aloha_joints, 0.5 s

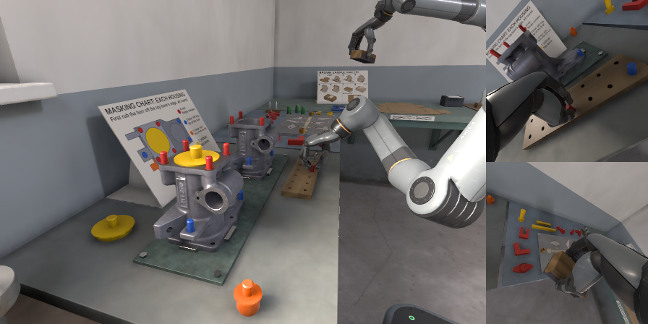R joints 30 105 -9 126 82 -80 62, 519 -360 379, 0 -1 -100, 94 -34 0, 42, tips 16 14 124, 26 73 125, 6 73 124, -15 73 121. L joints 16 15 -49 108 -18 -92 70, 514 47 41, 8 2 -100, -95 -31 -9, 9, tips 17 -33 123, 25 -60 124, 6 -57 125, -13 -41 66. Torso joints 652. Base. Camera 197 835 367, 57 -74 -36, -80 -61 -2
[0.271, 0.266, -0.857, 1.884, -0.316, -1.603, 1.228, 0.09, 0.017, -0.033, 0.123, 0.025, -0.060, 0.124, 0.006, -0.057, 0.125, -0.013, -0.041, 0.066, 0.529, 1.837, -0.156, 2.192, 1.437, -1.388, 1.083, 0.44, 0.016, 0.014, 0.124, 0.026, 0.073, 0.125, 0.006, 0.073, 0.124, -0.015, 0.073, 0.121, 0.652, 0.000, 0.000, 0.000]

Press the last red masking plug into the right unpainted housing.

[0.294, 0.254, -0.836, 1.915, -0.303, -1.649, 1.196, 0.00, 0.018, -0.046, 0.119, 0.024, -0.052, 0.122, 0.006, -0.049, 0.121, -0.013, -0.041, 0.064, 0.529, 1.838, -0.155, 2.192, 1.438, -1.388, 1.082, 0.28, 0.019, 0.050, 0.115, 0.023, 0.054, 0.120, 0.008, 0.064, 0.121, -0.013, 0.067, 0.119, 0.652, 0.000, 0.000, 0.000]
